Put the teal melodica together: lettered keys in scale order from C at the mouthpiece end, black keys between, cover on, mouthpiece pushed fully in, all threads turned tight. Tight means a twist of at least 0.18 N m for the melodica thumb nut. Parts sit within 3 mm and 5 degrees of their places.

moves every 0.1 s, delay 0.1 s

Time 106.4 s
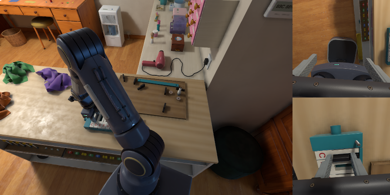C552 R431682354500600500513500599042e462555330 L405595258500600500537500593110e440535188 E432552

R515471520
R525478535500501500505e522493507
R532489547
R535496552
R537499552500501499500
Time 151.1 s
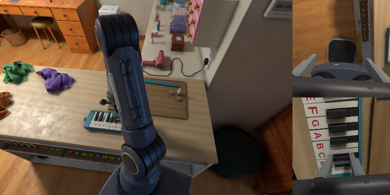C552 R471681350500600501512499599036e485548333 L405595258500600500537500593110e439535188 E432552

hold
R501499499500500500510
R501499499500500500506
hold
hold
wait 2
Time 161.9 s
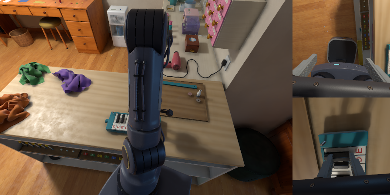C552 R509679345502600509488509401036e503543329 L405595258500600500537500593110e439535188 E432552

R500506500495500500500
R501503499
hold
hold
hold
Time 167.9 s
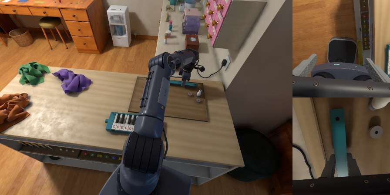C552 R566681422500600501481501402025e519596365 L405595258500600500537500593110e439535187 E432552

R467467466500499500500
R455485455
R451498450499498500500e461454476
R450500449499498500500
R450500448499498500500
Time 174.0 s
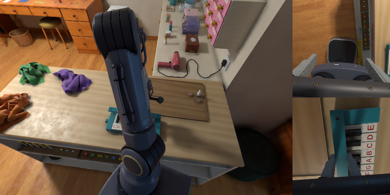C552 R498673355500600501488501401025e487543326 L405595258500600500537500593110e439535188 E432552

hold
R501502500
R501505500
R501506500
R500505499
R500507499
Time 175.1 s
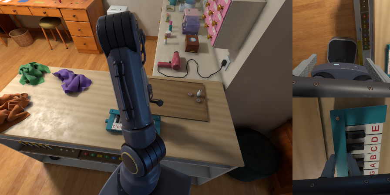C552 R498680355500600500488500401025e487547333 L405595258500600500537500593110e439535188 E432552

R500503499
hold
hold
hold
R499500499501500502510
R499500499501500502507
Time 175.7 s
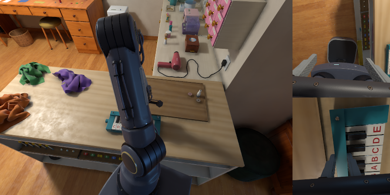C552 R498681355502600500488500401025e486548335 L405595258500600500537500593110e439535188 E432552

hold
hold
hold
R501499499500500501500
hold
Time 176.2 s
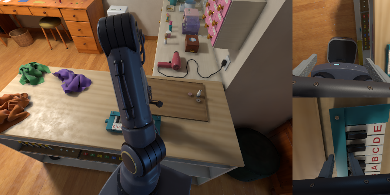C552 R498682355501600501488501401032e487548335 L405595258500600500537500593110e439535188 E432552

hold
R502485500
R506472502500499499500
R520468509500499495500
R537473517499498491496
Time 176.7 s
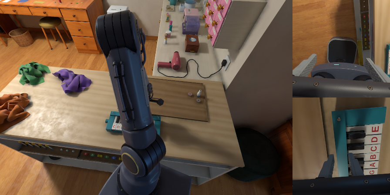C552 R499678355500600501488501401032e487545329 L405595258500600500537500593110e439535188 E432552

R551483525499497488500
R559492529499496486500
R561496530499496485500
R560496530499496485500
R559496529499496484500
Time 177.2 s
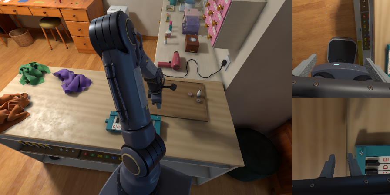C552 R524669368521598499494501400028e483548333 L405595258500600500537500593110e439535188 E432552

R561496530500496484500
R561496530500496484500
R561496530501496484500
R560496530501496485500
R559495530501496486500
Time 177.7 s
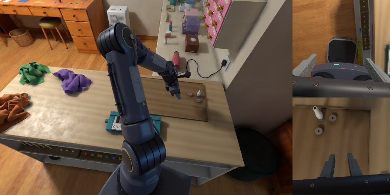C552 R555667384547588500501500400028e482562348 L405595258500600500537500593110e439535188 E432552

R554496528501497488500
R546498524501497490500
R534503517501498493500
R523507511501499495500
R511506506
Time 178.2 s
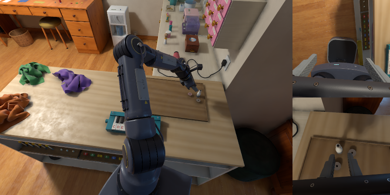C552 R579666397562578503506499400028e489577360 L405595258500600500537500593110e439535187 E432552

hold
hold
hold
R507507498
R513515499
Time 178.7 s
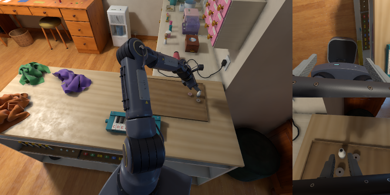C552 R583668399564576504506500400028e490580362 L405595258500600500537500593110e439535187 E432552

R516518499500499500500
R513514500
R510510499
R507507499501500501500
R504504499
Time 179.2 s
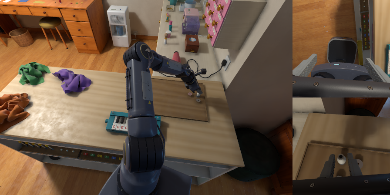C552 R589676399564576505507500400028e495586364 L405595258500600500537500593110e439535187 E432552

hold
hold
R500499499500500500472
hold
hold
R501499499
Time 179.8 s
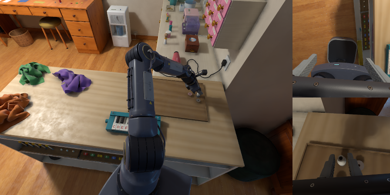C552 R590677399564577505507501400028e497587365 L405595258500600500537500593110e439535187 E432552

hold
hold
hold
hold
R500484499500498501500
R496470499500495502500
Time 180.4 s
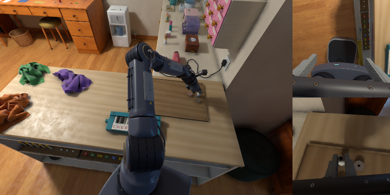C552 R590677399564577505507500400014e497587365 L405595258500600500537500593110e439535187 E432552

R477469494499487507500
R455479489498479511500
R440490485496474513500
R432498483494470515500
R429503482492468515500
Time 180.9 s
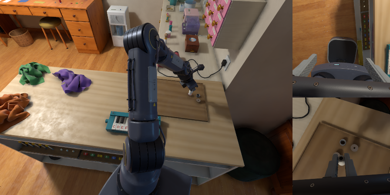C552 R571666395547586520539500408014e499562351 L405595258500600500537500593110e439535188 E432552

R428503481490467515500
R428502480487466514500
R430502479485465513500
R429502477483463512500
R430502476481463510500
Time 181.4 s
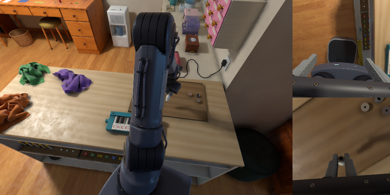C552 R538667387515597520581499441014e508547334 L405595258500600500537500593110e439535188 E432552

R431501474480462507500
R431501474479461505500
R433501474478462502500
R436501475478462498500
R437500475480462495500
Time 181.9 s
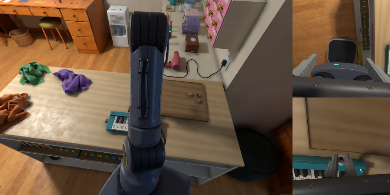C552 R502668374501599488600500505014e504547334 L405595258500600500537500593110e439535188 E432552

R438499476481463493500
R441499477483465491500
R442499479484465489500e455526517
R441498480486465487500
R441498481488467486500
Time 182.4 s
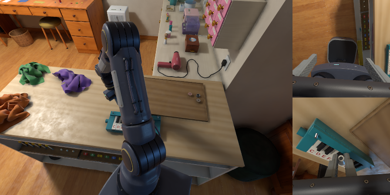C552 R471668363531589466575499566014e485556343 L405595258500600500537500593110e439535188 E432552

R440498481490468486500
R440499482492470485500
R443505484495472486500
R448515486497475487500
R466532491498483491500
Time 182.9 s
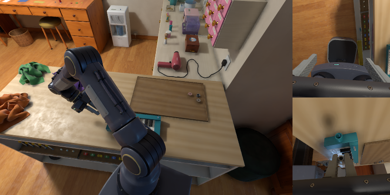C552 R437668353571569483523500597014e453574342 L405595258500600500537500593110e440535188 E432552

R485545496499492496500
R499542500
R501533500
R501517500
R501506500
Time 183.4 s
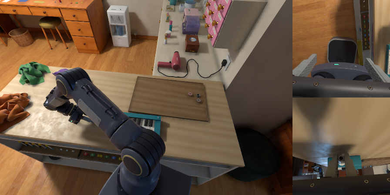C552 R430687352577564491512500599014e439594339 L405595258500600500537500593110e440535187 E432552

hold
hold
R504498502
R508498503
R507498503
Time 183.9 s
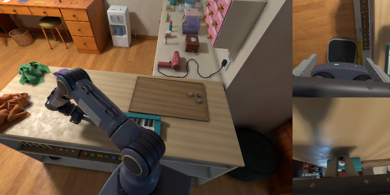C552 R431687353576564491512500599014e439595339 L405595258500600500537500593110e440535188 E432552

hold
R503499499
R506499498
R509499498
R511499498
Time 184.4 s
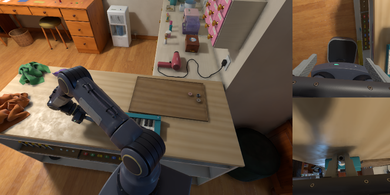C552 R434687353576564491512500599014e440593340 L405595258500600500537500593110e440535188 E432552

R510499498
R508499499
R506499499
R504499499
R502499499500500499500
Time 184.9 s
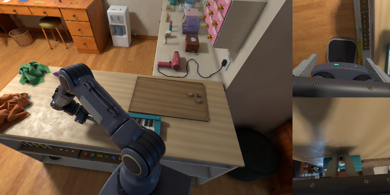C552 R437687353576564491512500599014e442591341 L405595258500600500537500593110e440535188 E432552

hold
hold
R502499499500500500513
hold
hold
hold
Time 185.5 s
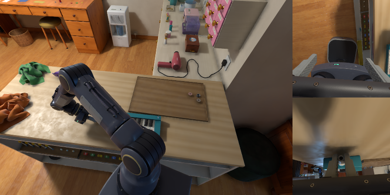C552 R437687353576564491512500599014e442591341 L405595258500600500537500593110e440535187 E432552

hold
hold
hold
hold
R501484499
R503468500
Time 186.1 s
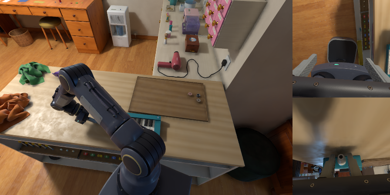C552 R438687353576564491512500599027e442591341 L405595258500600500537500593110e440535188 E432552

R513456504501500503500
R527457508501500505508e534454504
R545471515501500507500
R557490519501500509500
R562499521501500510500
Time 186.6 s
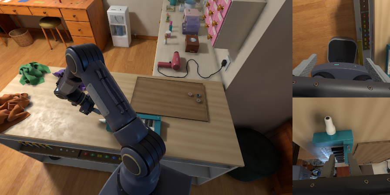C552 R451670357571570492512499599035e455572342 L405595258500600500537500593110e440535188 E432552

R563500522501500510500
R563501521501500511500
R563501521502500512500
R564500522502500512500
R563500522502500512500
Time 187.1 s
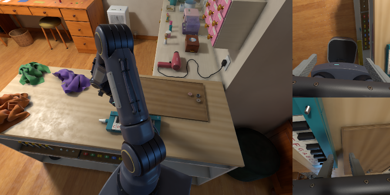C552 R484671369555583494512500599035e480558343 L405595258500600500537500593110e439535188 E432552

R562500521502500513500
R563500521502500513500
R563499522502500513500
R561500522502499512500
R561499522502499512500
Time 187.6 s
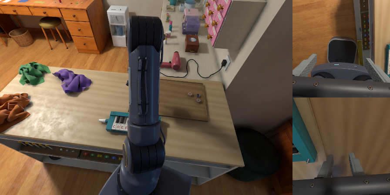C552 R516671381535594496512500599035e501551340 L405595258500600500537500593110e439535188 E432552

R561499521502500512500
R563499521502500512500
R564500521502499512500
R562500521502499511500
R562499520502500510500
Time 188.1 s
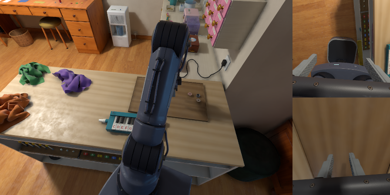C552 R547672392515599498512500599035e519556342 L405595258500600500537500593110e439535188 E432552

R559500519501500509500
R553502517501499508500
R539507513501499506500
R525512508501500503500
R510509503501500501500
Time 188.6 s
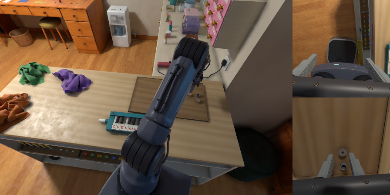C552 R573674401500600500511500599035e537570346 L405595258500600500537500593110e439535187 E432552

hold
hold
hold
hold
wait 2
R499499500
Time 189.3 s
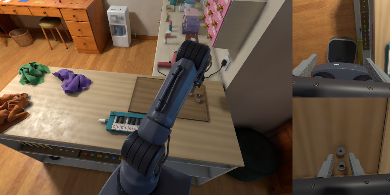C552 R575675402500600500512500599035e540573347 L405595258500600500537500593110e439535187 E432552

hold
hold
hold
R501510497
R501520496500501500500
R501524496
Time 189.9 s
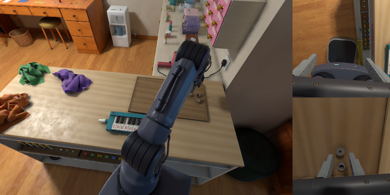C552 R575677402500600501512499599035e540573347 L405595258500600500537500593110e439535188 E432552

R500520499
R500515499
R500510499
R501505499
hold
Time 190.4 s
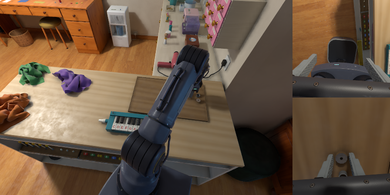C552 R575687401500600500512500599035e542579349 L405595258500600500537500593110e439535187 E432552

hold
R500499499500500500465
hold
hold
hold
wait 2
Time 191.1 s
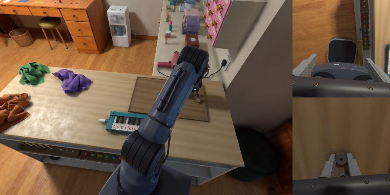C552 R575687401500600500512500599025e542580350 L405595258500600500537500593110e439535187 E432552

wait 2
R500483499
R497467498500499500500
R485455494500491500500
R469457489500482500500
R451470484500473500500
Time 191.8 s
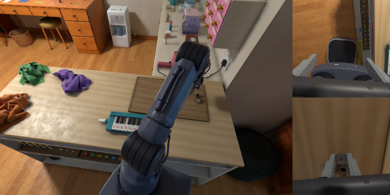C552 R573677400500600500508500600025e539572346 L405595258500600500537500593110e439535187 E432552

R439488478499468500500
R434499476499465500500
R433500477500463500500
R434499477500461501500
R433499477499460501500e486485487
